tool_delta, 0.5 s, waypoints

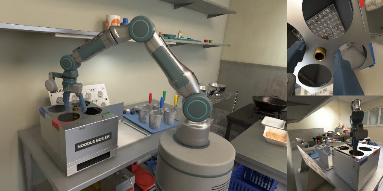R -371 362 937, -12 99 6, -99 -12 0, 76. Base. Camera 602, 2 27 96, 100 -6 0

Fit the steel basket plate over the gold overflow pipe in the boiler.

R500497515501506501490 B500500500
